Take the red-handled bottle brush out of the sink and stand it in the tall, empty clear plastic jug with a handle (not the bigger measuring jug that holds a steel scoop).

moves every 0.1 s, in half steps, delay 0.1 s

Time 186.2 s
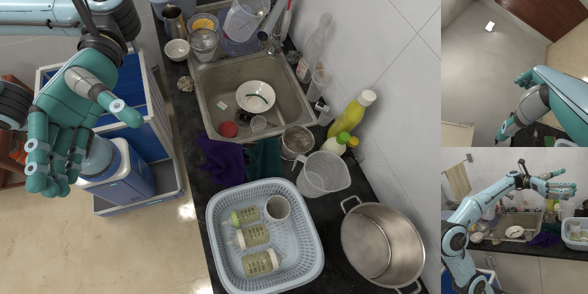C565 R459567279553493416418519446114t518487647i525624648m505625649r485625645l467623622e346578348

hold
R504510508501498503500t500503501i500496501m500496500r500496500l500497501
R510524520501496509500t500507501i500493501m500493500r500493500l500495503
R520544536502492515500t500510501i500490501m500490500r500490500l500493504
R527562546502488521500t500511500i500490500m500489500r500490500l500494503
R534576557502484526500t500511500i500490500m500489500r500489500l501494503
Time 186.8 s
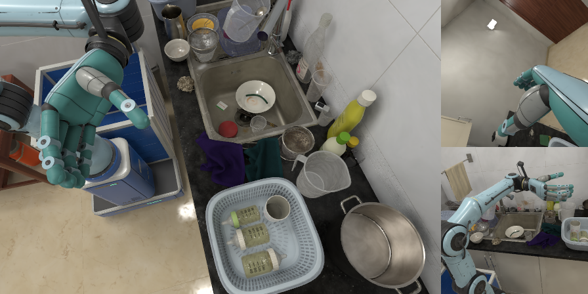C565 R462574284557498418419514443098t518498648i525613650m505614649r485615645l467615626e346578347

R538586566506482529500t500510500i500490500m500489500r500489500l500494502
R542594572505482531500t500510500i500490500m500489500r500489500l500494502
R544598575506482533500t500511500i500490500m500489500r500489500l500492502
R545598575506480535500t500510500i500490500m500489500r500489500l500491501
R545598575506480535500t500510500i500490500m500489500r500489500l500489501
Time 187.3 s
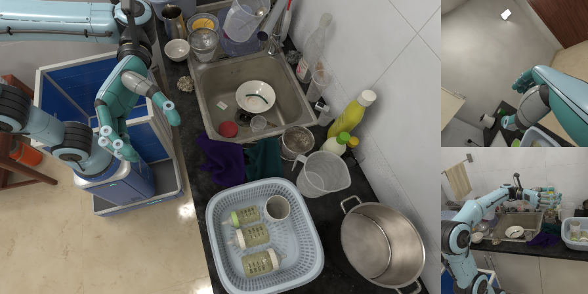C565 R472595300566516426426498433065t518514648i525597650m505597649r485597645l467603630e350578346

R545598575504480535500t500509500i500490500m500489500r500490500l500489500
R545598575504480533500t500509500i500495500m500495500r500495500l500490500
R545598575506480533500t500502500i500495500m500496500r500496500l500496500
R545600575506480533500t500503500l500497500
R545598575506480535500t500501499i500496499
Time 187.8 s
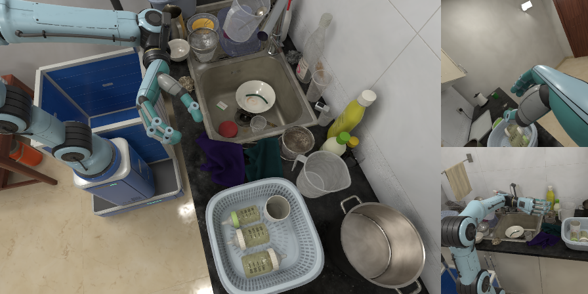C565 R482617317569535437439483423046t518523648i525587650m505587649r485587645l467591630e359579348

R545598575506480535500t500508499i500495499m500497500
R548598574506480533500t500501500i500501500m499500500l500499500
R548598574504480533500i500502500m500501500
R548598574504480533500
R547598576506480533500
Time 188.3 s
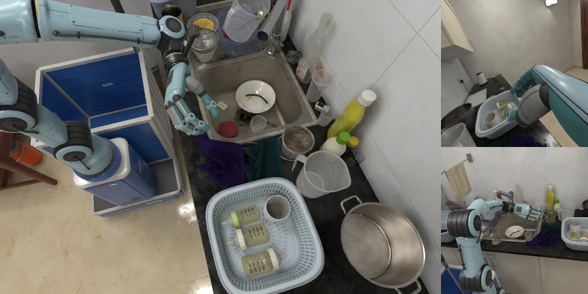C565 R493640334566555449456472414043t518525648i525586649m505586649r485587645l467589630e372580353

R547600576506480535500
R549598576506480533500
R548600574506480533500
R550600574506480533500
R549600572504480533500
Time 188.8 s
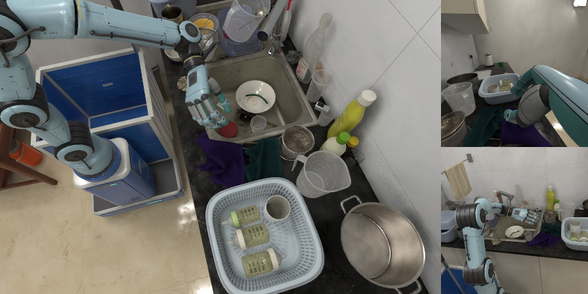C565 R503663351556573460477467408043t518525648i525586649m505587649r485587645l467589630e387584361

R548600574504480533500
R548602574504480533500
R549604572506480533500
R549604570507480532500
R548604566507482532500
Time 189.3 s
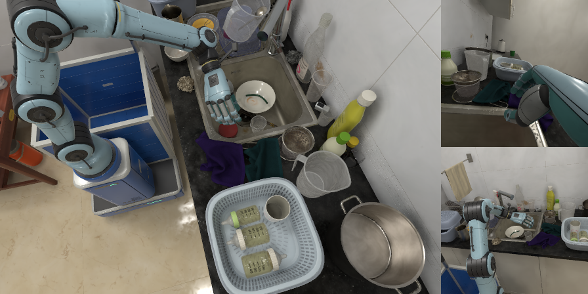C565 R514688369539587471501468405043t518525648i525586649m505587649r485587645l467589630e404591371

R546602559506482529500
R541598551505484525500
R532588537504486520500
R525578527503490516500
R518566516
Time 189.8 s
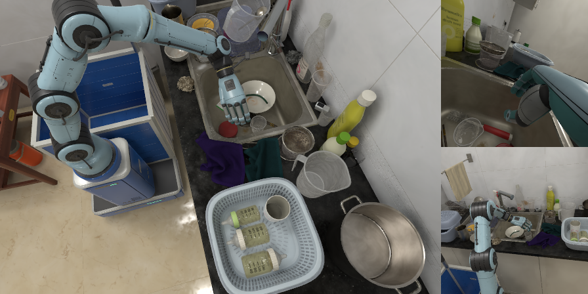C565 R521707378527593476515471405043t518525648i525586649m505587649r485587645l467589630e418601379

R510554507503496505500
R504538501
hold
R500506500
hold
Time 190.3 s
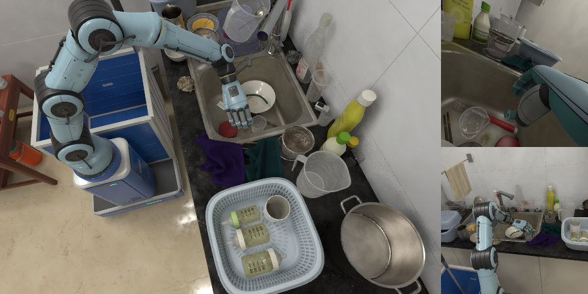C565 R523715379525594477517473405043t518525648i525586649m505587649r485587645l467589630e422604380

hold
R498520499499500502500t500502500i500499500m500498500r500498500l500498500
R496542499501502504500t500503500m500499500
R495572496499502508500t501509499i500496500m500498500
R493586496501502509500t500501500i500501500m500499500
R492598493501502511500i500499500
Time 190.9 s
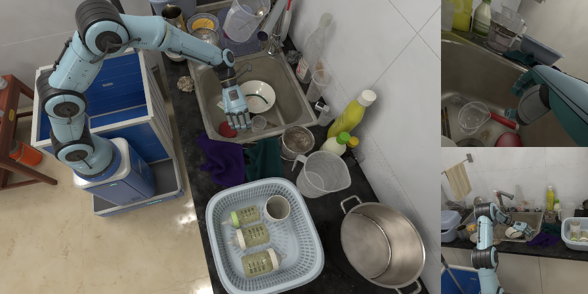C565 R522725378521595477517473405035t519531648i525584649m505585649r485585645l467588630e426609382

R492598491501502509500
R496592486501502509500
R499582483t500499500
R501566484501500504500
R500554487
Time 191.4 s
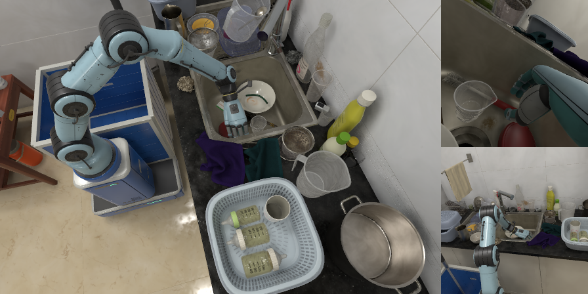C565 R521745376515596478518475405039t518528648i525584649m505585649r485585645l467588630e435618385

R500540494501500503500
R499530497
R498518499
hold
hold
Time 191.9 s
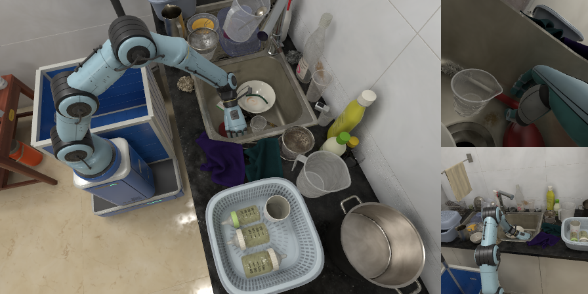C565 R520751375514597478518476405039t518527648i525584649m505585649r485585645l467588630e438621385

hold
R501502498504500499500t500502500i500499500m500498500r500498500l500499500
R501506496508500501500t500505500i500496500m500495500r500495500l500495500
R501508496512500502500m500495500r500495500
R501510496514500502500t500504500i500496500m500495500r500495500l500495500
R501508496512500502500t500504500i500496500m500495500r500495500l500495500
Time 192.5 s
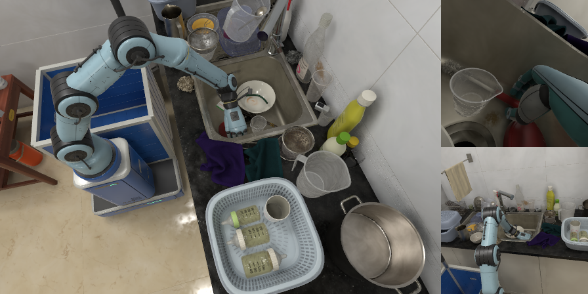C565 R521752375514598484518482403029t518532648i525580649m505579649r485580645l467583630e438620383

R499508496510500503500t500504500i500496500m500495500r500495500l500495500
Rt500504500i500496500m500495500r500495500l500495500
Rt500504500i500496500m500495500r500495500l500494500
Rt499504500i500496500m500495500r500495500l500494500
Rt499500500i500496500m500499500r500495500l500494500
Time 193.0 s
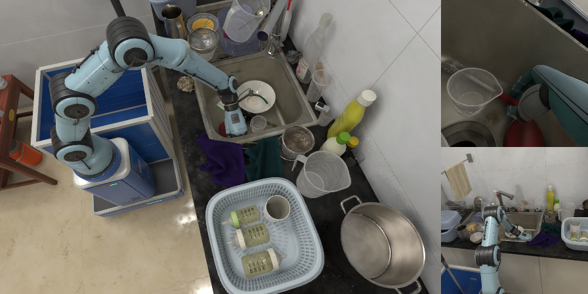C565 R521753375513599489518487403019t518536648i525574649m505573649r485573645l467575630e438619382

Ri500495500r500495500l500494500
Rt500507498i500498499m500497499r500499499l500497500
Rt501521494i500492497m500493498r500497499
Rt503534487i499486494m500490496r500495498
Rt503536485i499483493m500490495r501495498
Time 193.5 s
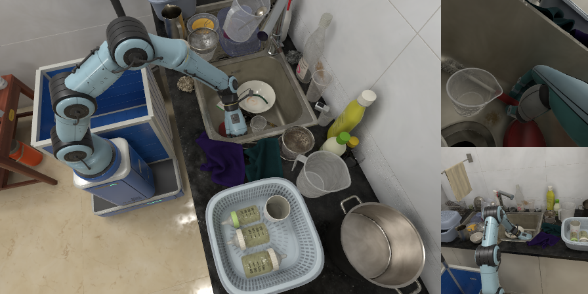C565 R521753374513599489518486403015t519538648i525572649m505571649r485570645l467569630e438619382

Ri499482493m501489495
Rt503534486r501495498
R500502500
R500496500
R500484500
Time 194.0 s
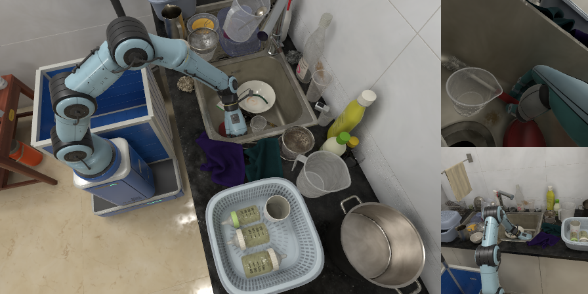C565 R520753374512599488518486403015t519539648i525572649m505571649r485570645l467569630e438619382

R500464500498500499500
R499442502496500499500
R499420504494500500500
R498402508489498501500
R497388510485496502500
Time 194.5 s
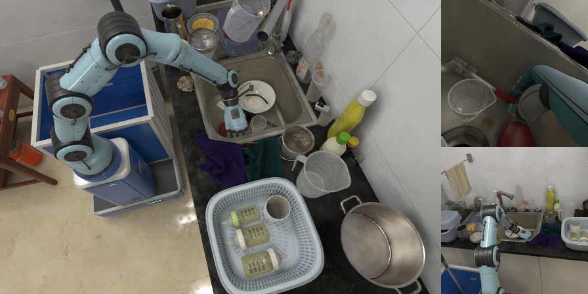C565 R520740375513598485519483403015t520539648i525572649m505571649r485569644l467569630e432613380

R497378510479494502500
R498374506474492502500
R501372504470486503500t500534486r500497499
R505374497468480507500
R510376488468476509500
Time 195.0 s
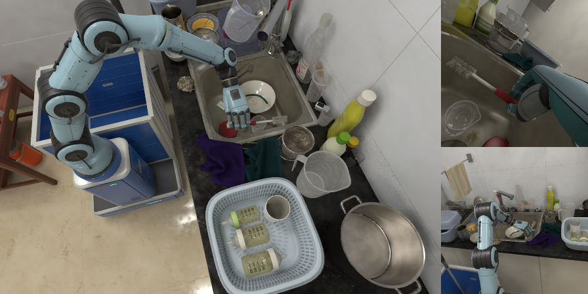C565 R520712375512594468528466410015t520539648i525572649m505571649r485569644l467569630e423604380

R516384476467474511500
R520392464467470511500
R521396452469470511500
R522400442469470511500
R527400435469470511500
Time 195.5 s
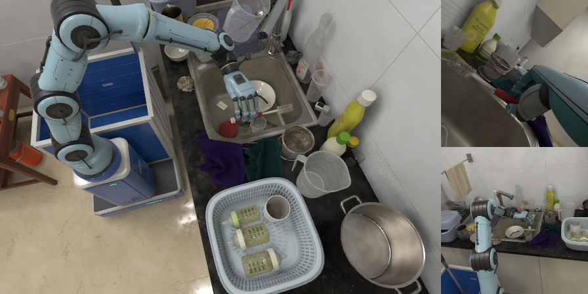C565 R524688366513585450549450429015t520539648i525572649m505571649r485569644l467569630e414597375

R529402429469470511500
R532404426471470512500
R534404425471470512500
R536406425471472512500
R538406426472472514500
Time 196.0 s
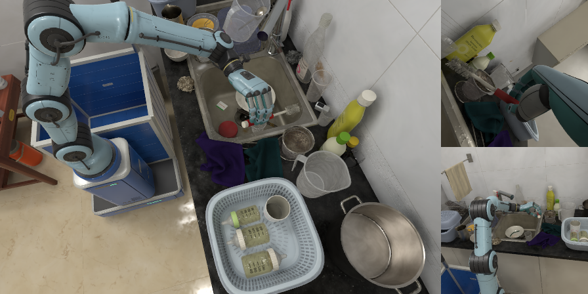C565 R532666349518574435568443454015t520539648i525572649m505571649r485569644l467569630e406590365

R540406427472474514500
R542406425472476514500
R544408426472476514500
R547410425474478515500t499534486r501496499
R549412423474478517500
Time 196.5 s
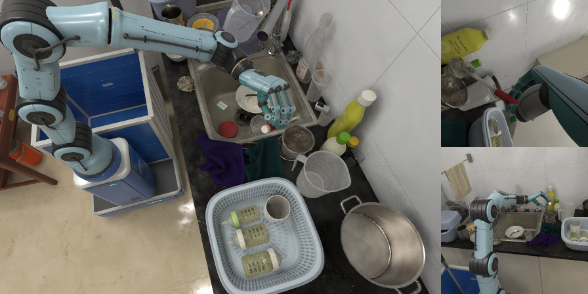C565 R542644331522561424582447481015t519539648i525572649m505571649r485569645l467569630e402587357

R552412422474480517500
R552414422471480518500
R554416421471480518500
R555424419471480518500
R556432417471480520500
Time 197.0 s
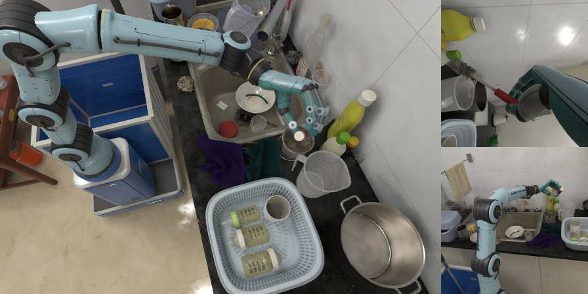C565 R553627315525549416590457502015t519539648i525572649m505571649r485569645l467569630e403586351

R552446422471480520500
R548464429471482518500
R540480439474484517500
R533496448477486514500
R527502460482490511500
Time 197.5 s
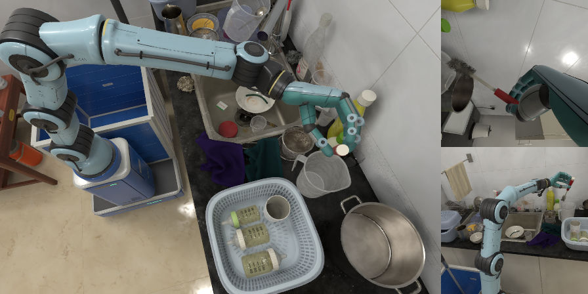C565 R563618300530535411594473521015t519539648i525572649m505571649r485569645l467569630e408588346

R520508469487492508500
R515508480489494507500
R506504487
hold
hold
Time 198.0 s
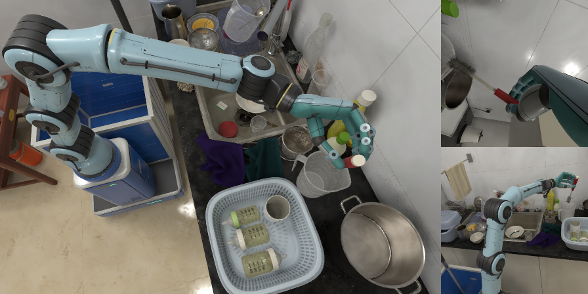C565 R566619295532530410594479527015t519539648i525572649m505571649r485569645l467569630e411589344

hold
R499518502t498533486m500489495
R501538503502500501500
R501564503
R501582503501498503500
R501600504501498503500
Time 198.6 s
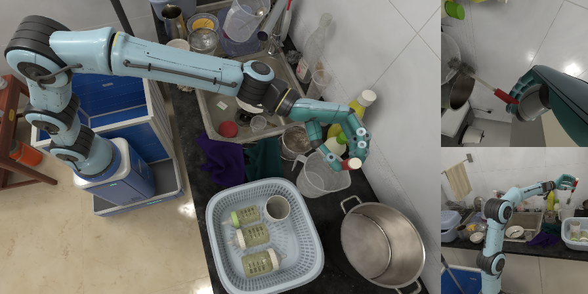C565 R566629295532531410594480527015t519539648i525572649m504571649r485569645l467569630e412590344

R501606504501498503500
R503608505501498503500
R503600503503498503500
R501588503
R501576503501500503500
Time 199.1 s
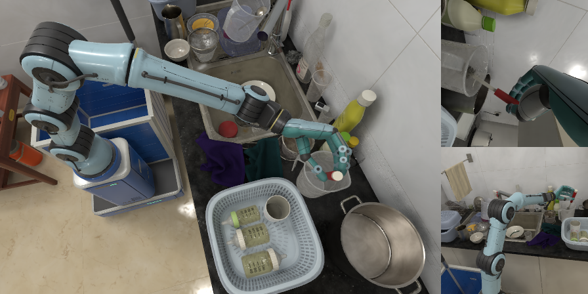C565 R566651296533533411594481528015t519539648i525572649m504571649r485569645l467569630e418594343

R499562502501500503500
R501550503
R499534502
R500522500
R500510500
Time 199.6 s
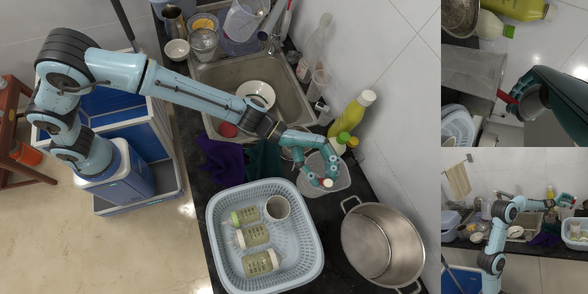C565 R567661297533533412594482528015t519539648i525572649m504571649r485569645l467569630e421597343

R500504500
hold
hold
R500500500t498525490i500486495m501491496
R501500498t499509498i500495499m500497499r500499500
Rt500499500i500501500m500501500r500501500
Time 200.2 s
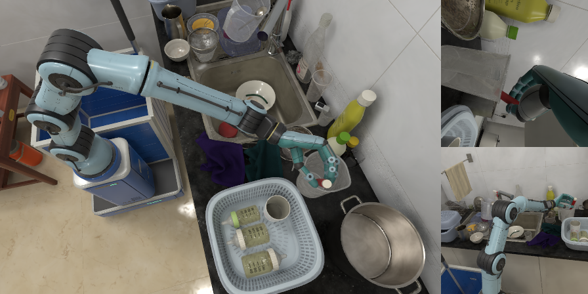C565 R567662297532533412594482528015t519538648i525572649m505571649r485569645l467569630e421597343

R500498500l500501500
R496496505i500501500m500501500r500501500l500502500
R494494511t500500499i500501500m500501500r500501500l500502500
R489486522t500498500i500503500m500503500r500503500l500504500
R483478533t499494500i500507500m500508500r501506499l500508500
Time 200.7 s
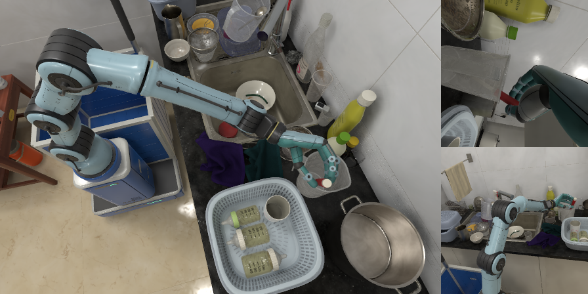C565 R566662298533533412594482528020t519536648i525574649m504573650r485571645l467571630e420596344

R474464542t499490500i500510500m500510500r500511499l501510500
R463452549t499490500i500511500m500511500r500511500l500511500
R451438556t500490500i500512500m500511500r499513500l501513500
R442430557t500490500i500511500m500511500r500513500l500515500
R441426555t500489500i500511500m500511500r500513500l501512500
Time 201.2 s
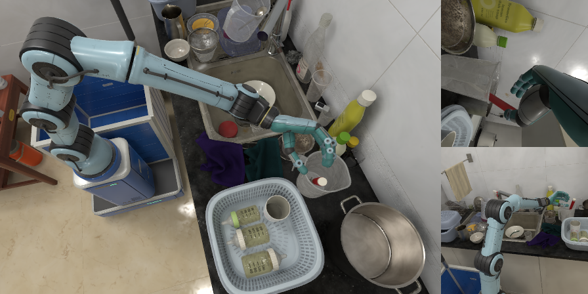C565 R559652308533533412594482528047t518523648i525590649m504588649r485587644l468588630e410590348

R442430551t500489500i500511500m500511500r500512500l500513500
R449438543499500502500t500489500i500511500m500510500r500511500l500509500
R455446536i500506500
R464456528i500502500l500503500
R472464523l500503499
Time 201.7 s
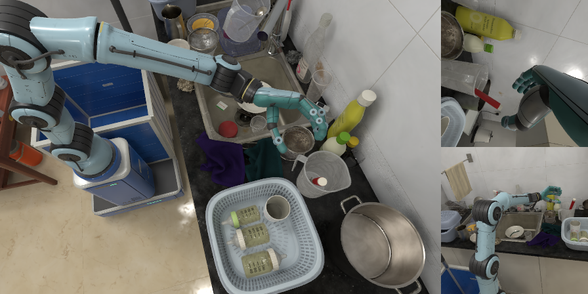C565 R547638318533533412594482529077t518508648i525604649m504603649r485604644l468604630e396584350

R483478514
hold
hold
hold
hold
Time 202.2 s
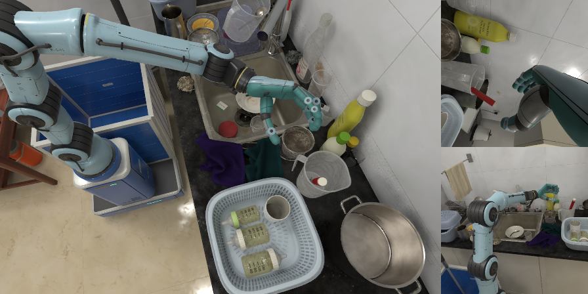C565 R545634320533533411594483528078t518507648i525604649m504603649r485604644l468607629e394583351

hold
hold
hold
hold
hold
